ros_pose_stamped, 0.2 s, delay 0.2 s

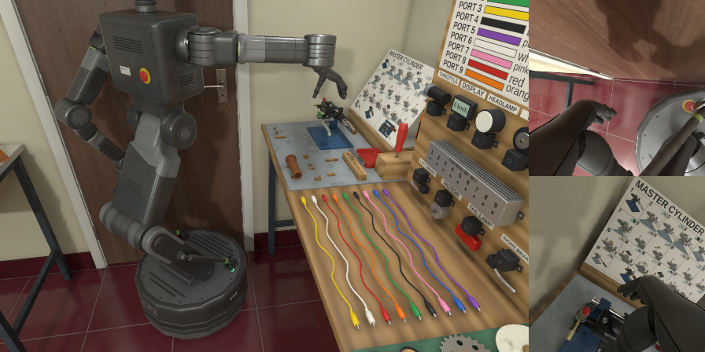R 555 -365 995, 7 8 -99, 70 -71 -1, 96, tips 15 -12 123, 21 105 125, 4 106 125, -12 106 122, -27 100 104. L -70 257 531, -11 -55 -83, 5 -84 54, 96, tips 15 12 123, 21 -106 124, 4 -106 125, -13 -107 122, -28 -104 102. Base. Camera -740 -973 1484, 68 50 -54, 59 -81 0
right_pose: {position: {x: 0.5554, y: -0.3645, z: 0.9950}, orientation: {x: -0.924, y: -0.378, z: -0.048, w: 0.026}}
right_gripper: {position: 0.0960}
right_thumb: {thumb_x: 0.0153, thumb_y: -0.0120, thumb_z: 0.1231}
right_index: {index_x: 0.0205, index_y: 0.1046, index_z: 0.1246}
right_middle: {middle_x: 0.0040, middle_y: 0.1056, middle_z: 0.1251}
right_ring: {ring_x: -0.0125, ring_y: 0.1064, ring_z: 0.1220}
right_little: {little_x: -0.0273, little_y: 0.1002, little_z: 0.1044}
left_pose: {position: {x: -0.0704, y: 0.2574, z: 0.5313}, orientation: {x: 0.957, y: 0.009, z: -0.059, w: 0.285}}
left_gripper: {position: 0.0960}
left_thumb: {thumb_x: 0.0151, thumb_y: 0.0120, thumb_z: 0.1231}
left_index: {index_x: 0.0211, index_y: -0.1057, index_z: 0.1242}
left_middle: {middle_x: 0.0040, middle_y: -0.1062, middle_z: 0.1253}
left_ring: {ring_x: -0.0125, ring_y: -0.1069, ring_z: 0.1216}
left_little: {little_x: -0.0281, little_y: -0.1044, little_z: 0.1022}
base: {forward: 0.0000, left: 0.0000, turn_left: 0.000}

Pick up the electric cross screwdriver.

right_pose: {position: {x: 0.5448, y: -0.4083, z: 1.0047}, orientation: {x: -0.925, y: -0.379, z: -0.019, w: 0.013}}
right_gripper: {position: 0.0753}
right_thumb: {thumb_x: 0.0154, thumb_y: 0.0050, thumb_z: 0.1243}
right_index: {index_x: 0.0205, index_y: 0.0924, index_z: 0.1253}
right_middle: {middle_x: 0.0041, middle_y: 0.0924, middle_z: 0.1251}
right_ring: {ring_x: -0.0125, ring_y: 0.0949, ring_z: 0.1219}
right_little: {little_x: -0.0279, little_y: 0.0959, little_z: 0.1067}
base: {forward: 0.0000, left: 0.0001, turn_left: 0.000}
